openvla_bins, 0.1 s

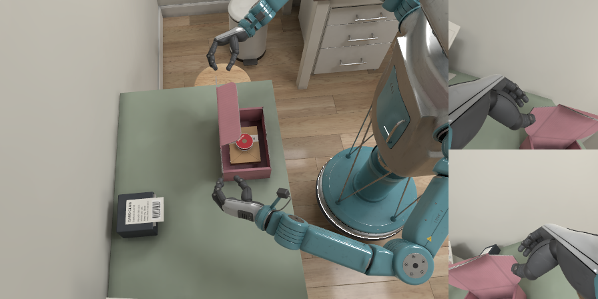R -7 -268 1187, -13 99 -7, -99 -13 10, 28, tips 15 26 124, 21 69 125, 4 69 125. L 13 88 1008, -22 -63 74, 97 -25 8, 28, tips 15 -26 124, 21 -69 126, 4 -68 125. Base. Camera 1143, -4 -45 -89

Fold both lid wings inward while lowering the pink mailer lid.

125 135 127 128 128 128 75 128 128 128 128 128 128 128 128 128 126 124 134 128 128 128 74 128 128 128 128 128 128 128 128 128 128 128 128
